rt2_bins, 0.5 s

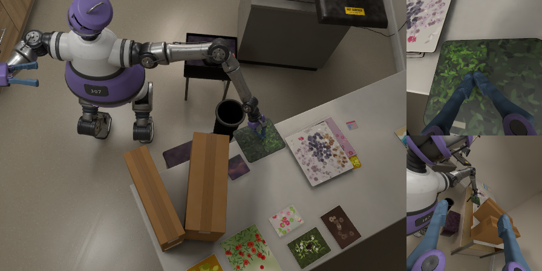R 348 -114 540, -29 92 -25, 86 37 35, 100. L 270 874 21, 44 49 -75, 74 -67 0, 0. Camera 1030 466 1671, -40 5 -91, -7 99 9

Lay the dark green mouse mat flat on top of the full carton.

0 128 128 128 128 128 128 0 126 122 142 126 104 149 255
